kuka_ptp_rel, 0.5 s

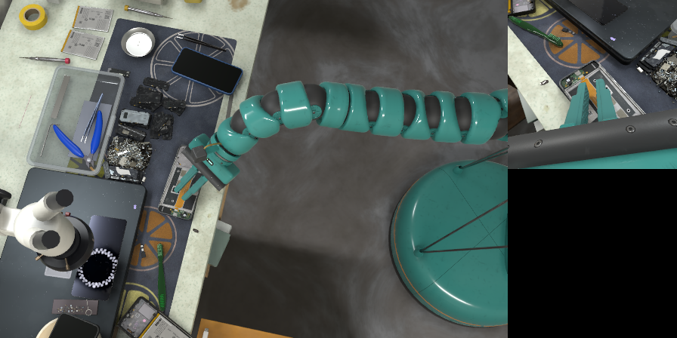R joints -47 32 18 2 28 -21 124, 872 220 785, 53 57 -63, 82 -53 20, 12. Torso joints 350. Camera 670 532 1913, 6 -33 -94, -98 -20 1

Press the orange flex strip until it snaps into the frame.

PTP_REL {A1 -2.64, A2 1.49, A3 2.13, A4 -1.58, A5 -3.95, A6 0.50, A7 12.76}
SET_torso({t1 -2.1})
